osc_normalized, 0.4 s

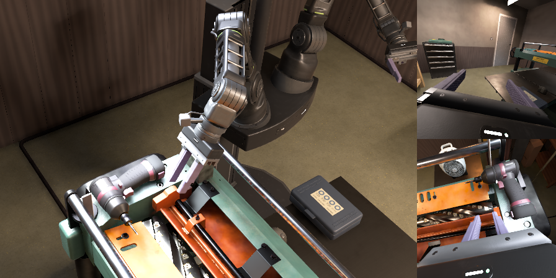R 251 -727 219, -12 -50 -86, -97 24 0, 33. L 456 275 127, 76 -63 -14, -65 -75 -15, 110. Camera 858 -1438 1269, -43 58 -69, 76 64 7

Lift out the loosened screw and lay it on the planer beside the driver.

[-0.025, -0.161, -0.292, 0.011, 0.001, -0.013, 0.70, 0.000, 0.001, 0.000, 0.000, 0.000, 0.000, -1.00]
